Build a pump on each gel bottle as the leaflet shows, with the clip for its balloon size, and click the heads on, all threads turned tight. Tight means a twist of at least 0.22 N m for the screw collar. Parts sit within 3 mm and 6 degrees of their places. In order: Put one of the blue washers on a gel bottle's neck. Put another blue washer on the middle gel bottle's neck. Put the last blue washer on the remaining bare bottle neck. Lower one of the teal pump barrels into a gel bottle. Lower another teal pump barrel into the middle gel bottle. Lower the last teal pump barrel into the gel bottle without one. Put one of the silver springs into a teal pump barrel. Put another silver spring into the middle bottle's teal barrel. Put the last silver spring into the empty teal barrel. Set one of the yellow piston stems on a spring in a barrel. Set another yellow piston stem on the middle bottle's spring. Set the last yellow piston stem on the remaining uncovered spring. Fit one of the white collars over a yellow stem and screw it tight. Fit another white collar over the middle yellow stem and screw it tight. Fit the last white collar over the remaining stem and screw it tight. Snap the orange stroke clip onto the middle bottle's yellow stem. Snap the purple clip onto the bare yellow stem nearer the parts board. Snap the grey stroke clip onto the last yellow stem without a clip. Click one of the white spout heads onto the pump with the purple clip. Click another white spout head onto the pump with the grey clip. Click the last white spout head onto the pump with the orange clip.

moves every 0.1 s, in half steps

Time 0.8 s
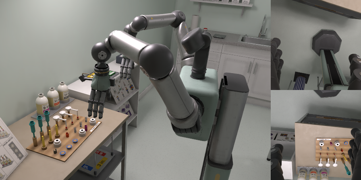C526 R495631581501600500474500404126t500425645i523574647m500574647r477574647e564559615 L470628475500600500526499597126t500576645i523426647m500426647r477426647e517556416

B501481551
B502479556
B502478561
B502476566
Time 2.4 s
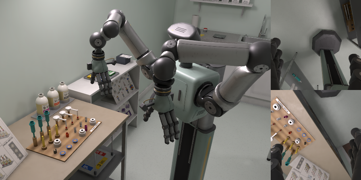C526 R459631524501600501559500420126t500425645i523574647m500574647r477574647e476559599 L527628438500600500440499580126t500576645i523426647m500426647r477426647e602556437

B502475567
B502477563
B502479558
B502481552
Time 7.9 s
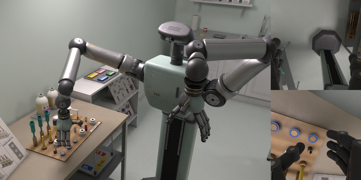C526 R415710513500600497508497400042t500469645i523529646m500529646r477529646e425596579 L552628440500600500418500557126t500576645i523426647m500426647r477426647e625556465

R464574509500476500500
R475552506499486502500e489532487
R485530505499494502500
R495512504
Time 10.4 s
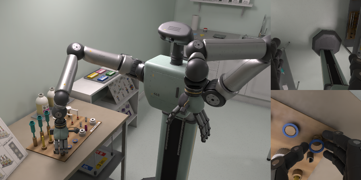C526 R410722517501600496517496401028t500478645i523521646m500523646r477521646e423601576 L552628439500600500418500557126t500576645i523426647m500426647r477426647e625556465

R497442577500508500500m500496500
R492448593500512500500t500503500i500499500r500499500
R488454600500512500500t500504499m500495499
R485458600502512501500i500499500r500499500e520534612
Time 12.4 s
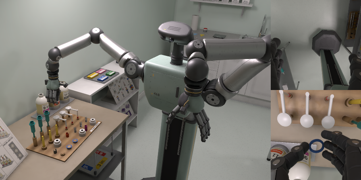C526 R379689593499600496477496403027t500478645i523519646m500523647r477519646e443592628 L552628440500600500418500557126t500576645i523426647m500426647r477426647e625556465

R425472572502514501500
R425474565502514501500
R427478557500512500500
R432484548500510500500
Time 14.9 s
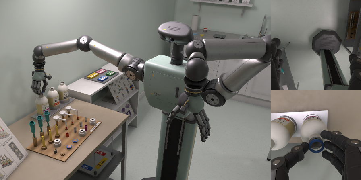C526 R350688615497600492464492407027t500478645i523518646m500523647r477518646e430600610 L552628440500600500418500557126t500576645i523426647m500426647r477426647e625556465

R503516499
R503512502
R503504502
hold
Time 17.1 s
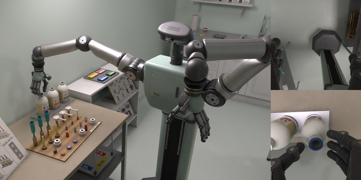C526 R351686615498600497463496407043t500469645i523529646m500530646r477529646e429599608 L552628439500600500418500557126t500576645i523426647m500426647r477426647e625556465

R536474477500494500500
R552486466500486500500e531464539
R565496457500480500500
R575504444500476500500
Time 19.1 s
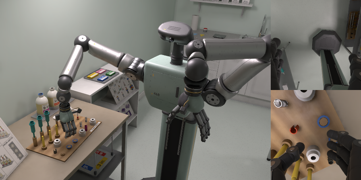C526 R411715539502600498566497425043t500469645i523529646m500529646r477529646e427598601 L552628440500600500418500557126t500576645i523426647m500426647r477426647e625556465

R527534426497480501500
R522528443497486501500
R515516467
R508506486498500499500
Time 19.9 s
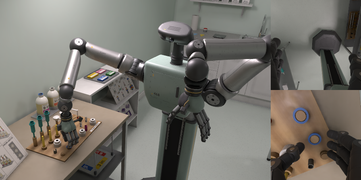C526 R415721528503600497572496431043t500469645i523529646m500529646r477529646e424598585 L552628440500600500418500557126t500576645i523426647m500426647r477426647e625556465

hold
R502498501
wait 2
R501508503
R501518503
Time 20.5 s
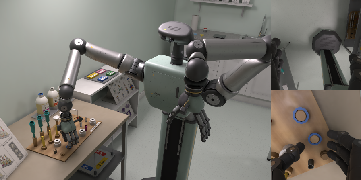C526 R415721528503600497572496431043t500469645i523529646m500529646r477529646e424598585 L552628440500600500418500557126t500576645i523426647m500426647r477426647e625556465

R501520503
R502520504t500501500i500499500m500499500r500499500
R503518502t500505500i500495500m500495500r500495500
R502516501t500508500i500492500m500492500r500492500
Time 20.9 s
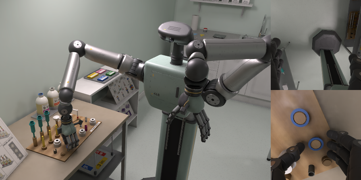C526 R415726529503600498572496431040t500470645i523528646m500528646r477528646e423601583 L552628440500600500418500557126t500576645i523426647m500426647r477426647e625556465

R502508501m500494500
Rt500503499i500499500m500499500r500499500
Rt500504499i500499500m500498500r500499500
Rt500504499i500499500r500499500
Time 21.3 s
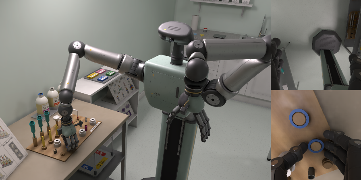C526 R415728529503600497572496431030t500476644i523523646m500523646r477523646e423601583 L552628440500600500418500557126t500576645i523426647m500426647r477426647e625556465

hold
hold
R502486501i500499500m500497499r500499500
R500470504i500499500r500499500
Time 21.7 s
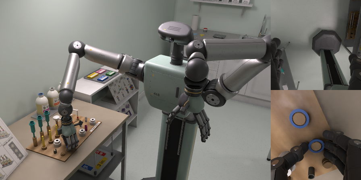C526 R415727529503600497572496431028t500477644i523522646m500523647r477522646e423601583 L552628440500600500418500557126t500576645i523426647m500426647r477426647e625556465

R493452519502504501500
R486440540502512501500i500499500r500499500
R478438561500520500500
R471442578500526500500t500503500
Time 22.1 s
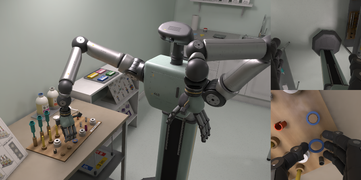C526 R411715536502600497566497425028t500477644i523521646m500523646r477521646e426597597 L552628439500600500418500557126t500576645i523426647m500426647r477426647e625556465

R467448585500528500500
R466456582502530501500m500496500e527502576
R462460584502532501500i500499500r500499500e531486558
R460462588503534499500m500495499e533476550
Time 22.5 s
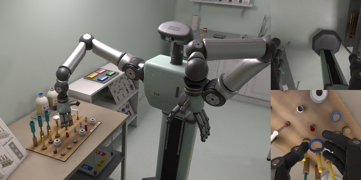C526 R403705554501600496547496412027t500478645i523520646m500523647r477520646e433598616 L552628440500600500418500557126t500576645i523426647m500426647r477426647e625556465

R462464589503534499500t500503499e534472541
R460466588502534501500i500499500r500499500e533468531
R457470589502536501500
R457472589502536501500
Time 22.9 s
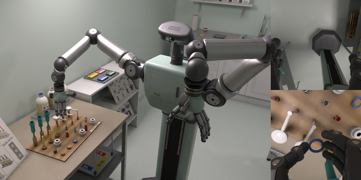C526 R394698574500600497522497402027t500478645i523519646m500523647r477519646e440591624 L552628440500600500418500557126t500576645i523426647m500426647r477426647e625556465

R459474585500534500500
R460474583500534500500
R458474587500534500500
R458474587500534500500
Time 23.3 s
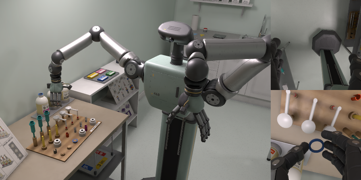C526 R384693593500600496496496400027t500478645i523519646m500523647r477519646e445588628 L552628440500600500418500557126t500576645i523426647m500426647r477426647e625556465

R459474590502536501500
R460476588503534499500
R457474589500534500500
R456474590500534500500
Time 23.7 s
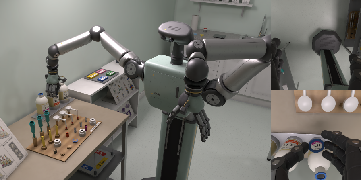C526 R374688612499600497469497405027t500478645i523519646m500523647r477519646e445589628 L552628440500600500418500557126t500576645i523426647m500426647r477426647e625556465

R460474592502530501500
R461474591502528501500
R465476584500526500500
R469478572500520500500
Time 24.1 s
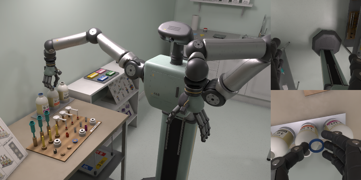C526 R365682632499600497449497414027t500478645i523519646m500523647r477519646e440592624 L552628440500600500418500557126t500576645i523426647m500426647r477426647e625556465

R478486554502512501500
R489492535
R497496517
R501496505
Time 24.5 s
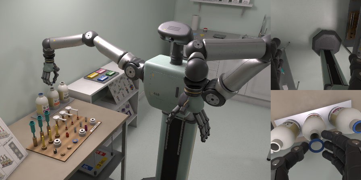C526 R361680640498600498445497417027t500478645i523519646m500523647r477519646e437595621 L552628440500600500418500557126t500576645i523426647m500426647r477426647e625556465

hold
hold
hold
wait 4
R504506500496500502500
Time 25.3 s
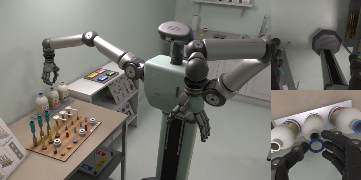C526 R361680640498600498445497417027t500478645i523519646m500523647r477519646e437595621 L552628440500600500418500557126t500576645i523426647m500426647r477426647e625556465

R506514501494500503500
R505524503495500504500
R503528502
R503526502500500500500
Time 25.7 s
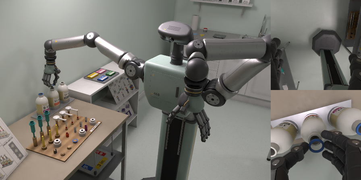C526 R361686640496600495445493417027t500478645i523519646m500523647r477519646e438598625 L552628440500600500418500557126t500576645i523426647m500426647r477426647e625556465

R503520502
R504516500
R504512500
R504506500
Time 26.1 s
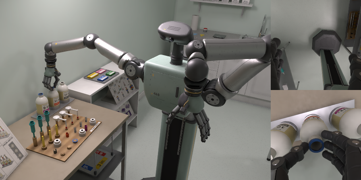C526 R361690641496600495445494417027t500478644i523519646m500523647r477519646e437600625 L552628440500600500418500557126t500576645i523426647m500426647r477426647e625556465

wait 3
Rt500502500m500497500
Rt500501500m500500501
Rt500499500i500501500m500501500r500501500
hold
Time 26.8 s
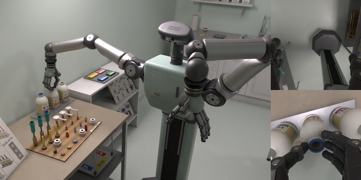C526 R361690641496600495445494417028t500477645i523519646m500523648r477519646e437600626 L552628440500600500418500557126t500576645i523426647m500426647r477426647e625556465

Rt500499500i500502500m500501499r500502500
Rt500498500i500502500m500502500r500502500
Rt500494500i500506500m500505500r500506500
Rt500492500i500508500m500506500r500508500
Rt500494500i500507500m500504500r500507500
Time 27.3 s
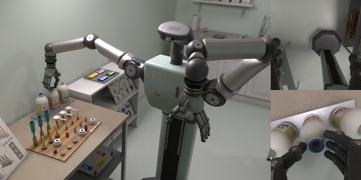C526 R361690641496600495445494417038t500472645i523525646m500528647r477525646e437601626 L552628440500600500418500557126t500576645i523426647m500426647r477426647e625556465

hold
Ri500502500r500502500
hold
R502490501501500498500
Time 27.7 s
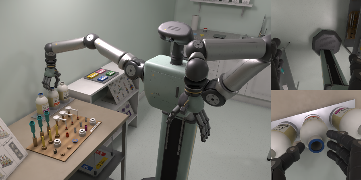C526 R361690641497600495445494417043t500469645i523529646m500529647r477529646e437601626 L552628440500600500418500557126t500576645i523426647m500426647r477426647e625556465

R503480499504500498500
R508470491504498498500
R518466478
R531472458500490500500e529460514
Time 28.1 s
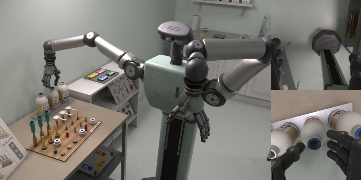C526 R363684637498600497446496416043t500469645i523529646m500529647r477529646e438597624 L552628439500600500418500557126t500576645i523426647m500426647r477426647e625556465

R550482434500480500500
R564494419500472500500
R566506416500468500500
R566516416500466500500
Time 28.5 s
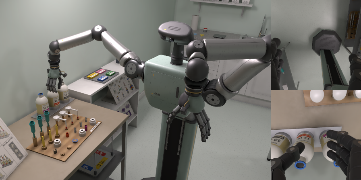C526 R376685620498600497466497406043t500469645i523529646m500529647r477529646e448588631 L552628440500600500418500557126t500576645i523426647m500426647r477426647e625556465

R567524417500464500500
R565526420498464499500
R564530422498464499500
R563532424500462500500
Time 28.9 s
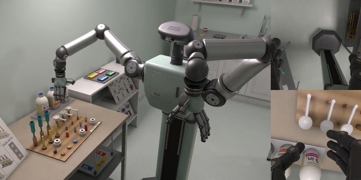C526 R390692602499600497493497400043t500469645i523529646m500529647r477529646e452587634 L552628440500600500418500557126t500576645i523426647m500426647r477426647e624556465

R560532426500462500500
R556534424498464499500
R554536423498464499500
R554538423500462500500
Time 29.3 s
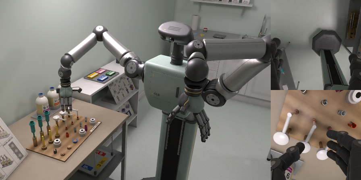C526 R402700585501600497521497402043t500469645i523529646m500529647r477529646e449589633 L552628440500600500418500557126t500576645i523426647m500426647r477426647e624556465

R553540422500464500500
R551540416500464500500
R549542413500464500500
R543542414497466501500
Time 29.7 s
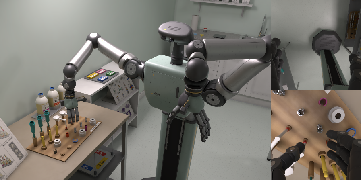C526 R413709566502600497548497412043t500469645i523529646m500530647r477529646e440600628 L552628440500600500418500557126t500576645i523426647m500426647r477426647e624556465

R541542410497466501500
R530534425500474500500
R517520455500484500500
R508508479
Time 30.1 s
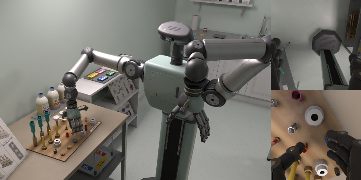C526 R417716553503600497561496421043t500469645i523529646m500530647r477529646e431622623 L552628439500600500418500557126t500576645i523426647m500426647r477426647e625556465

R509504484500496500500
R510506483500494500500
R507508483500494500500e491538483
R506506482500494500500e491522481
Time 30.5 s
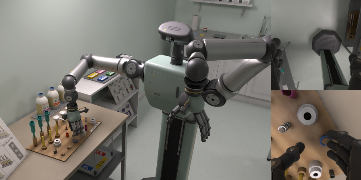C526 R419718549503600497565496424043t500469645i523529646m500530647r477529646e430631621 L552628440500600500418500557126t500576645i523426647m500426647r477426647e625556465

R505504480e491516481
R508506482501496503500e491514481
R508506482501496503500e490512478
R509510477e491518476
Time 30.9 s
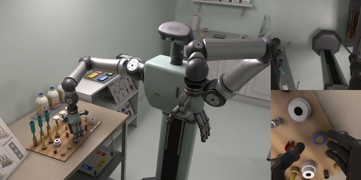C526 R420720544502600497567497426043t500469645i523529646m500530647r477529646e428634616 L552628440500600500418500557126t500576645i523426647m500426647r477426647e625556465

R507508481e492512479
Re496506491
hold
hold
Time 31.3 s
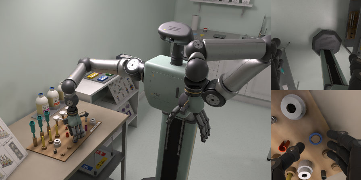C526 R420721542502600497567497426043t500469645i523529646m500530647r477529646e427636614 L552628440500600500418500557126t500576645i523426647m500426647r477426647e625556465

hold
hold
R503508499
R504518500501500498500
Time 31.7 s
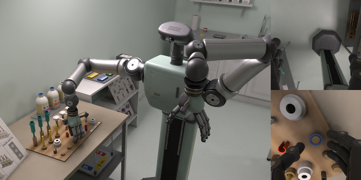C526 R420722542502600498567497426043t500469645i523529646m500530647r477529646e427636614 L552628440500600500418500557126t500576645i523426647m500426647r477426647e625556465

R503522502
R502520501t500502500i500499500m500497499r500499500
R503518499t500505500i500495500m500494499r500495500
R503516499t500508500i500492500m500491500r500492500
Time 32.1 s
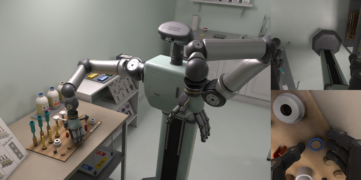C526 R421727542503600498567496426037t500471645i523526646m500526646r477526646e427638613 L552628440500600500418500557126t500576645i523426647m500426647r477426647e625556465

Rt500505500i500494500m500496500r500494500
Rt500505500i500496500m500496500r500496500
R503498502t500505500i500496500m500496500r500496500
Rt500501500i500501500m500499500r500501500
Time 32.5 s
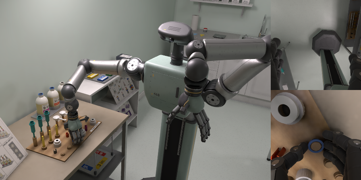C526 R421728542503600498567496426028t500476645i523520646m500522647r477520646e427638613 L552628440500600500418500557126t500576645i523426647m500426647r477426647e625556465

Rt500503499i500499500m500498499r500499500
Rm500497499
R502496501t500504499i500498500m500496499r500498500
R502486501499500502500
R501472503
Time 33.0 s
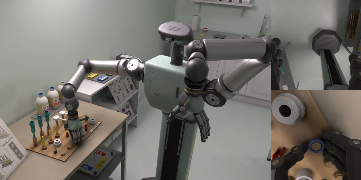C526 R421727543503600498567496426028t500477645i523520646m500523647r477520646e427637614 L552628440500600500418500557126t500576645i523426647m500426647r477426647e625556465

R495452520499506502500m500495499
R487438541500512500500i500499500r500499500
R479440564500520500500
R473448582500528500500
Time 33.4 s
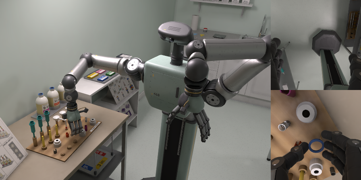C526 R417715551502600497560497420027t500477645i523519646m500523647r477519646e431628622 L552628440500600500418500557126t500576645i523426647m500426647r477426647e625556465

R468454590498534499500
R468460590498534499500
R465464591500534500500
R466468589500534500500
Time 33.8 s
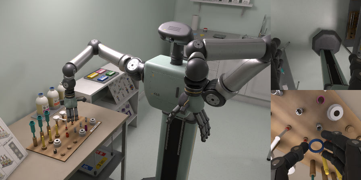C526 R410706571501600496537496407027t500477645i523519646m500523647r477519646e441610635 L552628440500600500418500557126t500576645i523426647m500426647r477426647e624556465

R468472586500536500500
R468474586500536500500
R468476586500536500500e534476525
R469478584500534500500
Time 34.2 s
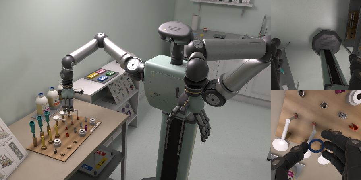C526 R402701589500600496511496401027t500477645i523519646m500523647r477519646e450602641 L552628440500600500418500557126t500576645i523426647m500426647r477426647e624556465

R469478584500534500500
R469478584502536501500
R469476584502536501500
R470478582500534500500
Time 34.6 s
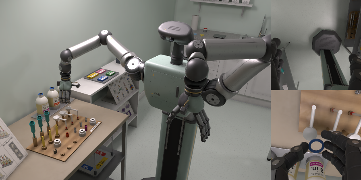C526 R394696608499600497484496401027t500477645i523519646m500523647r477519646e456598644 L552628440500600500418500557126t500576645i523426647m500426647r477426647e625556464

R469478584500534500500
R468478586500536500500
R467476587500536500500
R470476587502534501500
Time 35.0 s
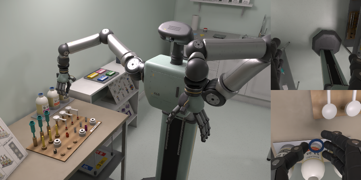C526 R387692627498600496458496409027t500477645i523519646m500523647r477519646e457597645 L552628440500600500418500557126t500576645i523426647m500426647r477426647e625556464

R469476588502534501500
R467472592500536500500e478492478
R465470595500534500500e469494470
R467470592502532501500
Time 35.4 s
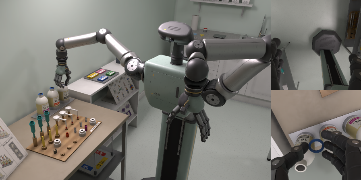C526 R379686647498600497435496424027t500477645i523519646m500523647r477519646e453596641 L552628440500600500418500557126t500576645i523426647m500426647r477426647e624556465

R471472585500528500500e457508463
R476474576500522500500e451512457
R482480554e464514467
R490488533502504501500e475512476
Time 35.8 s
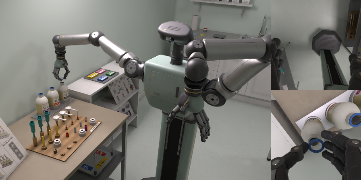C526 R373681663497600497424496435027t500477645i523519646m500523647r477519646e444598633 L552628440500600500418500557126t500576645i523426647m500426647r477426647e625556465

R497492517
hold
hold
hold
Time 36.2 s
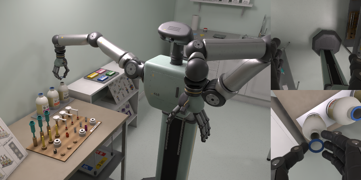C526 R372680666497600498424497435027t500477645i523519646m500523647r477519646e442599631 L552628440500600500418500557126t500576645i523426647m500426647r477426647e625556465

R504512500499500502500
R504526500496500502500
R504534500
R503534502
